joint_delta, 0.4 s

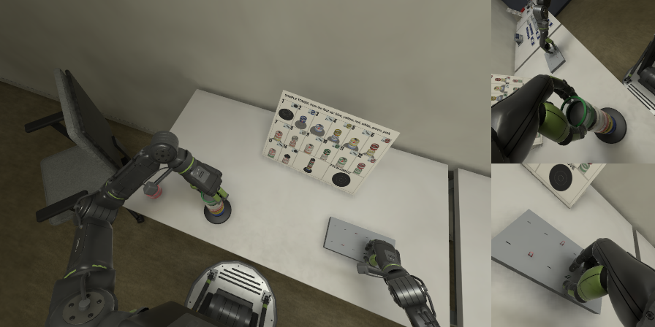R joints 4 75 -29 110 41 -42 44, 421 -394 37, 0 1 -100, 100 -2 0, 8, tips 15 31 124, 16 64 125, 6 43 74, -10 40 66, -21 40 59. L joints 43 45 -28 113 95 -96 -43, 384 172 211, 0 0 -100, 10 100 0, 50, tips 15 -16 124, 24 -80 126, 6 -81 125, -11 -43 56, -22 -42 51. Torso joints 460. Base. Camera 224 -10 877, 41 15 -90, 35 -94 0

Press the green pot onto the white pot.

R500500500500499500500495t500502500i500497500m500500500r500500500l499500499 L474503496500484518480485t502470493i498516498m500514497r500500500l500500500 B500500500
